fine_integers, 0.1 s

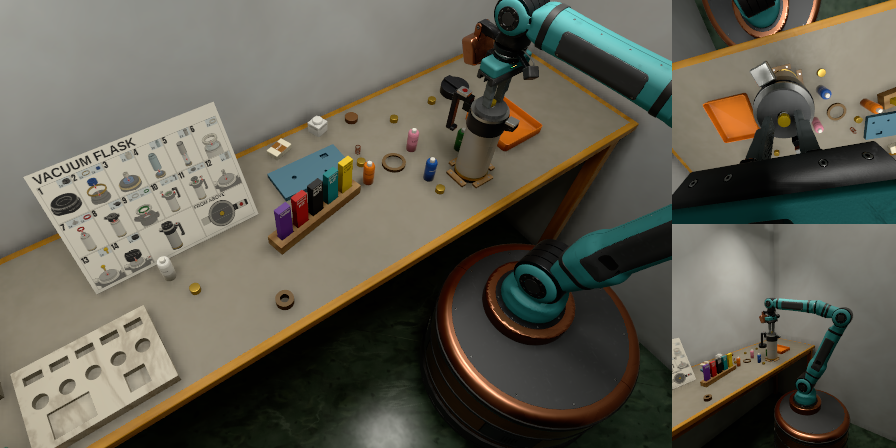R 365 74 250, 0 -1 -100, -11 99 -1, 29. Camera -294 839 1017, 53 -28 -80, -46 -89 1
36503,7423,25022,1779,-31354,99,2873

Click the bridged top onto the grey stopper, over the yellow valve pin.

36664,7369,25944,1780,-31353,98,2873
